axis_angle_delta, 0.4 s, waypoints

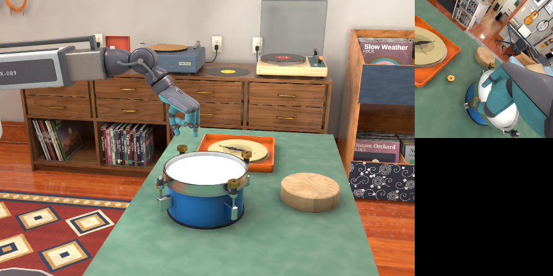R 684 -201 177, 0 0 -100, 89 -45 -1, 18, tips 15 22 122, 15 73 123, 6 37 87, -9 31 78, -19 32 70. Base. Camera 449 -1343 592, 24 91 -35, 97 -25 0

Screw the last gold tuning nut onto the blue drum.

position: 7.1 3.4 -4.4; rotation: 0.46 0.19 -0.87 0.4; gripper: 1.8; thumb: 0.0 0.0 0.0; index: 0.0 0.0 -0.1; middle: 0.1 -0.1 -0.1; ring: 0.1 0.0 -0.1; little: 0.1 0.0 0.0
base: 0.0 0.0 0.0
